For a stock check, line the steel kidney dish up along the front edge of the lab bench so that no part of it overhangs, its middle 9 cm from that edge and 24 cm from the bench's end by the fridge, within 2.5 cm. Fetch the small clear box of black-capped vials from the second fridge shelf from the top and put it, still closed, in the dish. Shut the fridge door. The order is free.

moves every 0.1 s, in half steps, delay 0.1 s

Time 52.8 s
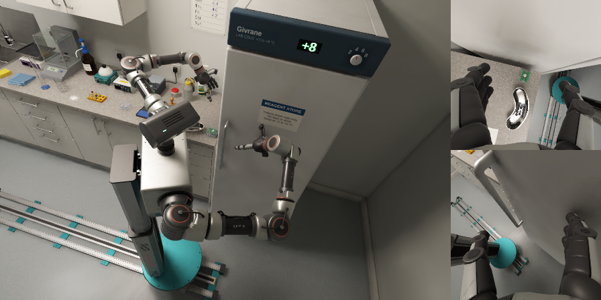C547 R555721466463568564589506545126t500425645i523574647m500574647r477574647e571719355 L502721571549587494489500401118t500568645i523433647m500433646r477433646e395677544

hold
hold
R487504480
R470506455
R458508432
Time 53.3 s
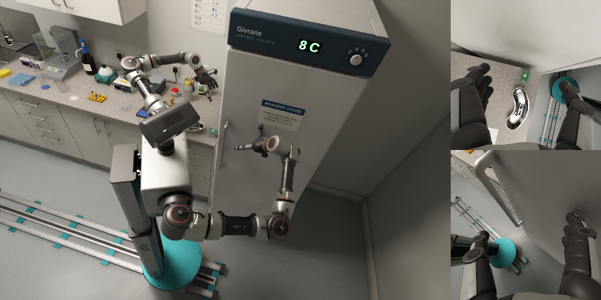C547 R552722461464568564589506545126t500425645i523574647m500574647r477574647e571721350 L502721571550587494489500401118t500568645i523433647m500433646r477433646e395677544

R453508419
R460508431
R470506453
R483504477
hold
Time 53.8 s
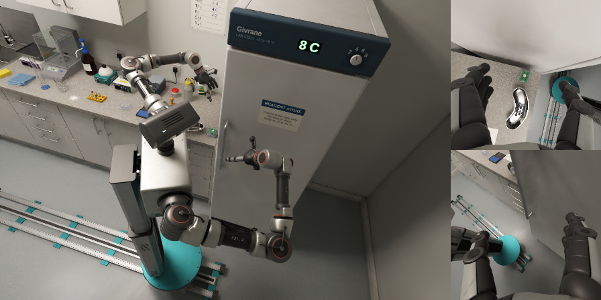C547 R543724446464568564589505544126t500425645i523574647m500574647r477574647e570724336 L501721571550587494489500401118t500568645i523433647m500433646r477433646e395677544

hold
hold
hold
hold
hold
